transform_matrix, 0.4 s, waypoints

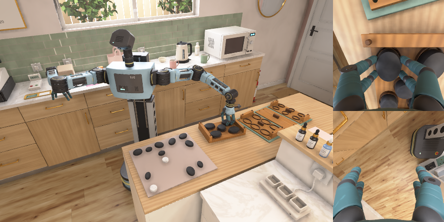R 78 -591 182, 0 0 -100, 0 100 0, 112, tips 19 -66 131, 19 66 131, -19 66 131, -19 -66 131. L 77 700 43, 0 0 -100, 91 42 0, 44, tips 19 30 130, 19 -30 131, -19 -30 131, -19 30 131. Base. Camera 1317 476 916, -83 -15 -54, -15 99 -4
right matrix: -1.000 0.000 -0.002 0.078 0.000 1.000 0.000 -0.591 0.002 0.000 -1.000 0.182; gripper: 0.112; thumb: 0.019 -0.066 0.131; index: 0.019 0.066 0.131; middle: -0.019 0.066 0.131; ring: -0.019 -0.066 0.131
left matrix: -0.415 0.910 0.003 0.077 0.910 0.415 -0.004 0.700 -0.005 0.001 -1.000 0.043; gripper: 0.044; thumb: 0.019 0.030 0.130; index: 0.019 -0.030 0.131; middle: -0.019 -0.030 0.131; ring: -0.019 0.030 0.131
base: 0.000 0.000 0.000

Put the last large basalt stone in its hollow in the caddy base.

right matrix: -1.000 -0.001 -0.001 0.078 -0.001 1.000 0.002 -0.591 0.001 0.002 -1.000 0.182
left matrix: -0.424 0.906 0.008 0.077 0.906 0.424 0.000 0.700 -0.004 0.007 -1.000 0.044; gripper: 0.054; thumb: 0.019 0.036 0.131; index: 0.019 -0.036 0.131; middle: -0.019 -0.036 0.131; ring: -0.019 0.036 0.131
